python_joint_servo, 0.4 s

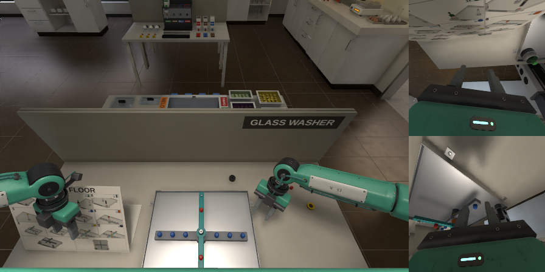R joints 45 53 -81 107 -98 72 -93, 388 -214 147, -34 27 -90, -61 -79 0, 38. L joints 70 82 -105 126 76 -81 28, 298 428 240, -33 10 -94, -31 -95 0, 53. Torso joints 918. Base. Head 0 48. Camera 133 1 867, 67 0 -75, 0 -100 0
right.servo_j([0.790, 0.921, -1.419, 1.871, -1.705, 1.249, -1.620])
right.gripper.move(0.038)
left.servo_j([1.217, 1.433, -1.836, 2.190, 1.328, -1.418, 0.494])
left.gripper.move(0.053)
torso.move(0.918)
base.move(0.000, 0.000, 0.000)
head.move(0.001, 0.838)

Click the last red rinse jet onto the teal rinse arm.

right.servo_j([0.797, 0.942, -1.386, 1.646, -1.641, 1.240, -1.833])
